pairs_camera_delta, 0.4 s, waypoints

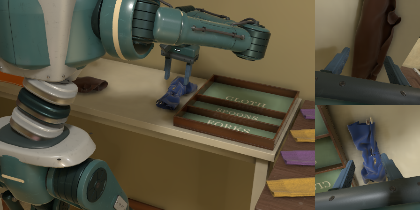R 62 -87 1538, -10 87 49, -90 -29 33, 57. L -299 -135 1652, -1 89 45, -39 41 -82, 75. Base. Camera 719, 1 -89 -46

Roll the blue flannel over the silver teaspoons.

R: position x=-9 y=-12 z=-12 rotation rx=-2.3 ry=+2.4 rz=-4.6 grip=+13 | L: position x=+0 y=+0 z=+0 | base forward=+0 left=+0 turn_left=+0.0
